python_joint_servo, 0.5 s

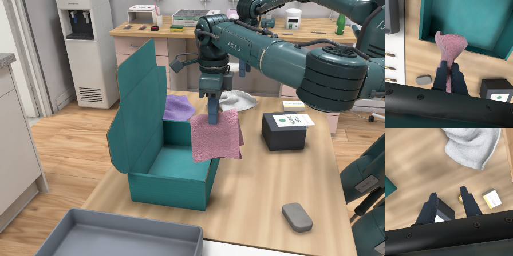R joints 106 44 -104 103 -80 84 -107, 459 -190 984, 1 0 -100, -26 -96 0, 43. L joints 103 44 -96 92 99 -93 48, 497 222 1016, 0 2 -100, 0 -100 -2, 9. Torso joints 381. Base. Camera 369 949 1411, 21 -84 -50, -97 -22 -3
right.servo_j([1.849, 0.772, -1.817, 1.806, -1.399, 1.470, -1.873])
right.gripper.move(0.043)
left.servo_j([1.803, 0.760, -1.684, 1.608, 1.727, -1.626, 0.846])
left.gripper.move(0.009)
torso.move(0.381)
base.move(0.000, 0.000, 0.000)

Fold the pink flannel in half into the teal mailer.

left.servo_j([1.789, 0.641, -1.720, 1.295, 1.697, -1.630, 0.653])
left.gripper.move(0.005)
